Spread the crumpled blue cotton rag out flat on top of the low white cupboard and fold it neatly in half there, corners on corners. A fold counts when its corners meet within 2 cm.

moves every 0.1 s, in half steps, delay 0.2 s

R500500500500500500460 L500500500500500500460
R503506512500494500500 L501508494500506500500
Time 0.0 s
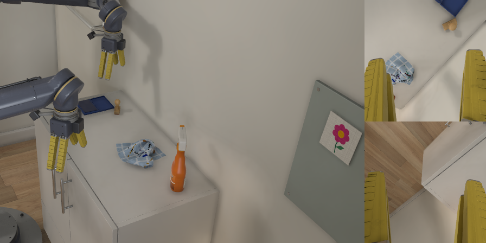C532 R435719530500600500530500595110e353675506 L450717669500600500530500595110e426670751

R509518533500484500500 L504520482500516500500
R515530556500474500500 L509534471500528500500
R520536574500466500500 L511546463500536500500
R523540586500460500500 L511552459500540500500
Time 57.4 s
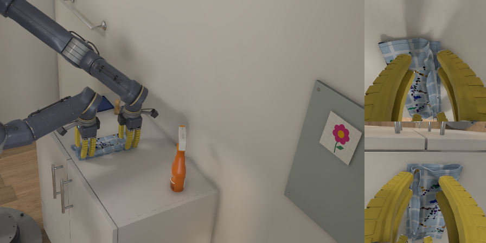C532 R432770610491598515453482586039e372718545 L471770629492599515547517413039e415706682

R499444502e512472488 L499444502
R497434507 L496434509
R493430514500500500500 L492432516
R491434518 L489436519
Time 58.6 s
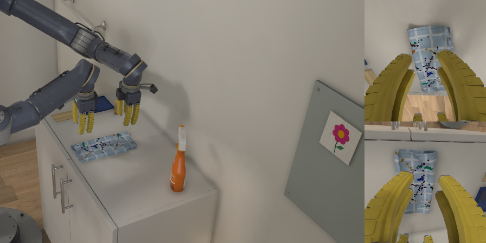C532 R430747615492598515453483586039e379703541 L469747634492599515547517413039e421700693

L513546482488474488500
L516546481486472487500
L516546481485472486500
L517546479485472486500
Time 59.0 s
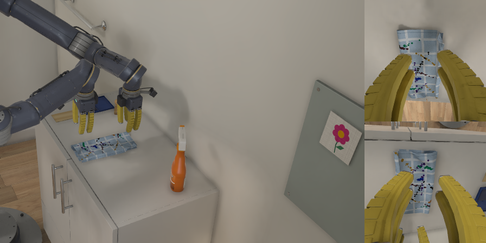C532 R430747615492598515453483586039e379703541 L471755630497600506563506422039e419706693

L513542482485472486500
L512538484486474487500
L510538489491482491500
L508538493495492496500
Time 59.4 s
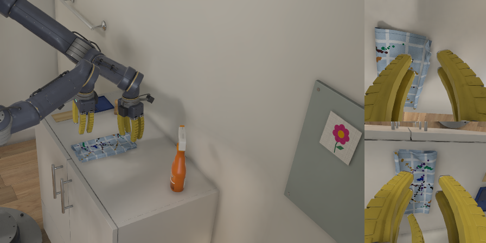C532 R430747615492598515453483586039e379703541 L474765626507600496577492437039e415713694

L504538497
L502534496
L505520494
L511508490
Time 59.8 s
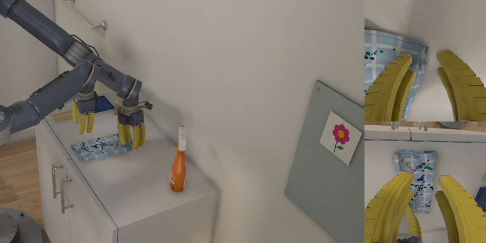C532 R430747615492598515453483586039e379703541 L476773625508600494579490440039e414715693

L517502488
L517502488
L517504488
L516506490
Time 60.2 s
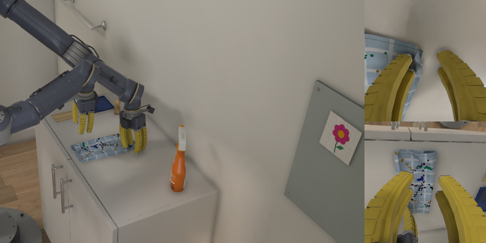C532 R430747615492598515453483586039e379703541 L479774623508599494579490440039e414713688

L517506488
L513504486
L508504493
hold
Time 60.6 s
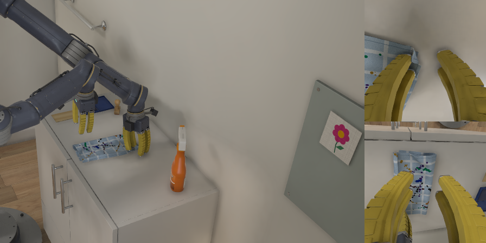C532 R430747615492598515453483586039e379703541 L482775620508600494579490440039e414708682

hold
hold
hold
L499498502
L499478502
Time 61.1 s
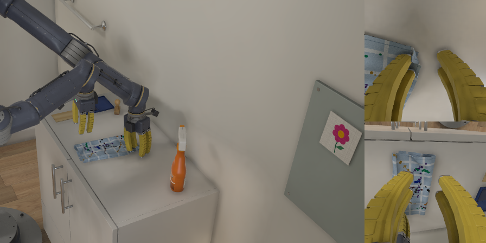C532 R430747615492598515453483586039e379703541 L482775620508599494579490440039e414708681

L498452504
L489434508501506503500
L479428516505514507500
L474426523507518508500
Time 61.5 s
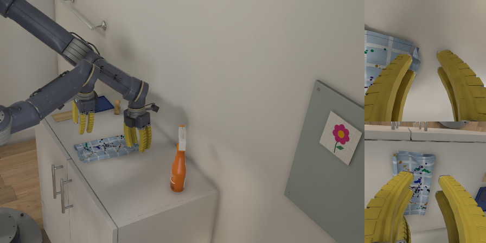C532 R430747615492598515453482586039e379703541 L481766621508600494578490438039e416708685

L472426522506518510500
L474438521506516510500
L480450515505512507500
L488472507505506504500
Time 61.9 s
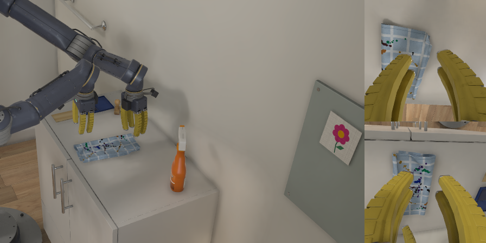C532 R430747615492598515453482586039e379703541 L476751625502600498570497429039e418705691

hold
hold
hold
L495522502499492502475
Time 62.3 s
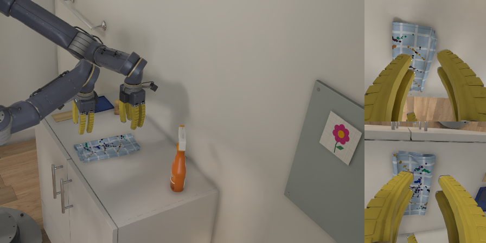C532 R430747615492598515453483586039e379703541 L474747626501600500568500427039e419704691

L488544503499482502500
L484560506500476500500
L484562506500474500500
L484562506500474500500
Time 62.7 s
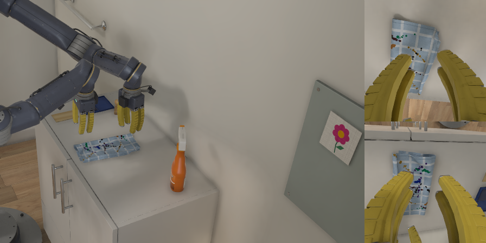C532 R430747615492598515453483586039e379703541 L472755627500600500576500435037e417708692

L485556504500476500500
L488544501500484500500
L496536500500490500500
L500532500
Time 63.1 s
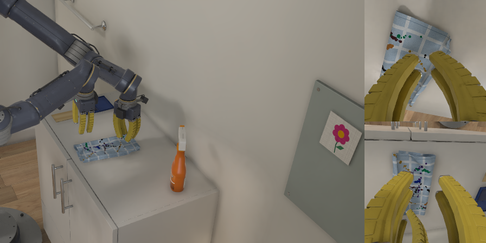C532 R430747615492598515453483586039e379703541 L469767628500600500586500448015e414715694

L500534500
L501532498
L501528498
hold
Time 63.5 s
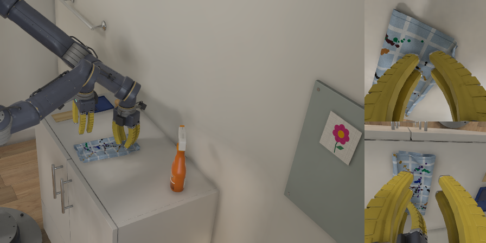C532 R430747615492598515453483586039e379703541 L469774627499600500587500450015e412717692

L500504500
hold
hold
L505502498500500500540
